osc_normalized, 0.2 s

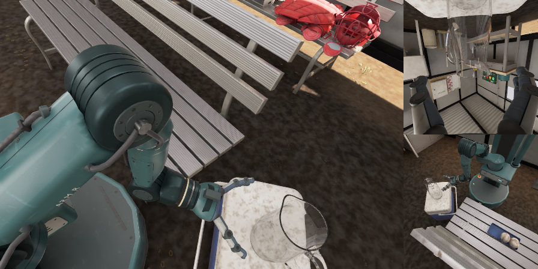R 432 -317 523, 59 -77 -26, 79 61 0, 106, tips 0 -78 113, 10 76 114, -10 77 115. Camera 247 -320 982, 43 40 -81, 76 -64 8

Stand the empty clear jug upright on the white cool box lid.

done
